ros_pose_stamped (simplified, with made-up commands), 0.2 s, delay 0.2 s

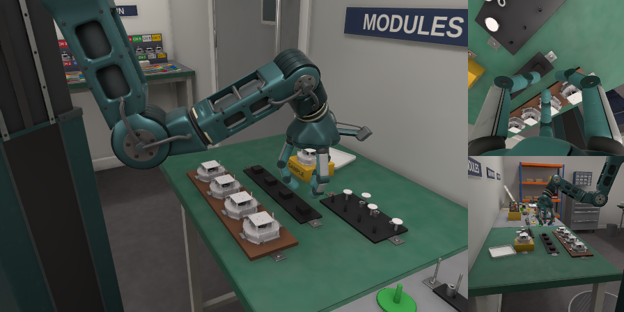R 376 246 83, -1 -2 -100, -36 -93 2, 31, tips 0 -20 152, 22 13 152, -22 13 152. Base. Camera 503 -364 429, -39 82 -42, 91 42 -2
pose: {position: {x: 0.3756, y: 0.2457, z: 0.0826}, orientation: {x: 0.983, y: -0.181, z: -0.006, w: 0.010}}
gripper: {position: 0.0310}
thumb: {thumb_x: 0.0000, thumb_y: -0.0203, thumb_z: 0.1519}
index: {index_x: 0.0225, index_y: 0.0130, index_z: 0.1521}
middle: {middle_x: -0.0218, middle_y: 0.0126, middle_z: 0.1523}
base: {forward: 0.0000, left: 0.0000, turn_left: 0.000}

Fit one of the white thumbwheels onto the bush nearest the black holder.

pose: {position: {x: 0.4356, y: 0.3350, z: 0.0632}, orientation: {x: 1.000, y: 0.015, z: -0.002, w: 0.000}}
gripper: {position: 0.0262}
thumb: {thumb_x: 0.0000, thumb_y: -0.0217, thumb_z: 0.1523}
index: {index_x: 0.0181, index_y: 0.0103, index_z: 0.1525}
middle: {middle_x: -0.0184, middle_y: 0.0109, middle_z: 0.1528}
base: {forward: 0.0002, left: 0.0000, turn_left: 0.000}
